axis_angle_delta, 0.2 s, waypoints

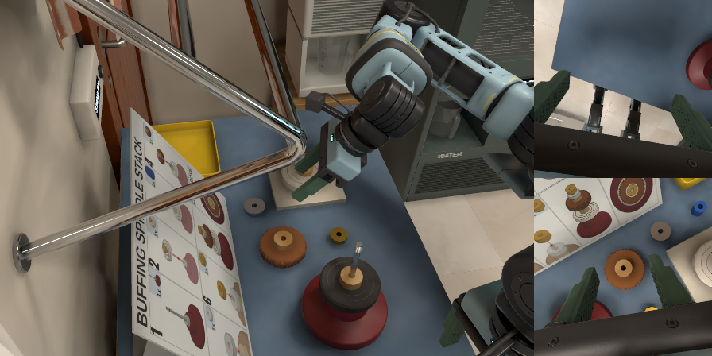R 455 -366 186, 51 -26 -82, -45 -89 1, 56. L 428 58 276, 0 0 -100, 0 -100 0, 110. Base. Camera 730 188 828, -25 -65 -72, -94 34 2

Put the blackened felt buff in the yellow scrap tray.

right position: -0.8 4.8 2.0; rotation: 0.60 0.77 0.22 0.2
base: 0.0 0.0 0.0
